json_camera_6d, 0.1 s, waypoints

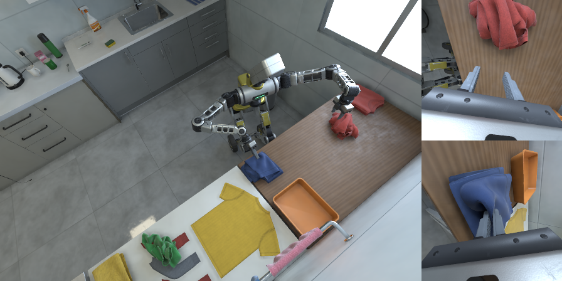R 308 110 1367, 51 84 15, 24 3 -97, 7. L 805 -169 1305, 13 50 85, 30 80 -52, 51. Base. Camera 1345, -14 -50 -86
{"right": {"position": [0.308, 0.110, 1.367], "rotation": [0.823, -0.537, 0.187, 0.241, 0.031, -0.970], "gripper": 0.007}, "left": {"position": [0.805, -0.169, 1.305], "rotation": [0.946, -0.322, 0.042, 0.297, 0.802, -0.518], "gripper": 0.051}, "base": [0.000, 0.000, 0.000]}

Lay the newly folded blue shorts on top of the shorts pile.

{"right": {"position": [0.308, 0.111, 1.371], "rotation": [0.823, -0.537, 0.186, 0.235, 0.024, -0.972], "gripper": 0.006}, "left": {"position": [0.806, -0.169, 1.305], "rotation": [0.950, -0.310, 0.038, 0.284, 0.806, -0.520], "gripper": 0.051}, "base": [0.000, 0.000, 0.000]}
